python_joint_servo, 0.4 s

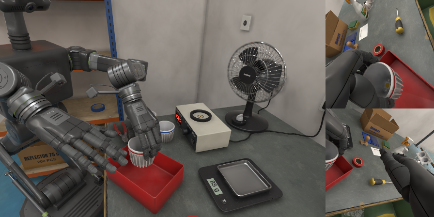R joints 104 51 -81 107 -118 67 -131, 594 -187 215, 20 4 -98, 96 19 20, 28, tips 55 104 74, 26 140 101, 4 153 102, -17 142 102, -40 122 85. L joints 93 14 -73 80 58 -76 40, 616 -28 149, 0 0 -100, -91 41 0, 72, tips 16 -5 125, 21 -92 125, 4 -93 125, -13 -89 122, -28 -89 109. Torso joints 186. Camera 889 -369 512, -44 77 -47, 87 50 1
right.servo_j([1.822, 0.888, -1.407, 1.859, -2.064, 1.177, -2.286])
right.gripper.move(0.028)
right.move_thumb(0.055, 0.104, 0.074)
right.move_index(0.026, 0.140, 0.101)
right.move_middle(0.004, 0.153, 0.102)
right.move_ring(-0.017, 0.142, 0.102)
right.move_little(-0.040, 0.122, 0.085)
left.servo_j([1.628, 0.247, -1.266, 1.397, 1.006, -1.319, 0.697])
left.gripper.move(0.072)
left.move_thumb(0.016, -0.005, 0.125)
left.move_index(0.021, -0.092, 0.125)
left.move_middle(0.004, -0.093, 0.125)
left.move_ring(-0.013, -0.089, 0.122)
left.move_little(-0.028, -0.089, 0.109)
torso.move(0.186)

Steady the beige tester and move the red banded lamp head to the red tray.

right.move_index(0.027, 0.144, 0.097)
right.move_middle(0.004, 0.153, 0.103)
right.move_ring(-0.017, 0.145, 0.098)
left.servo_j([1.585, 0.253, -1.283, 1.408, 0.969, -1.288, 0.710])
left.gripper.move(0.057)
left.move_thumb(0.018, -0.062, 0.108)
left.move_index(0.019, -0.058, 0.122)
left.move_middle(0.005, -0.074, 0.122)
left.move_ring(-0.011, -0.080, 0.122)
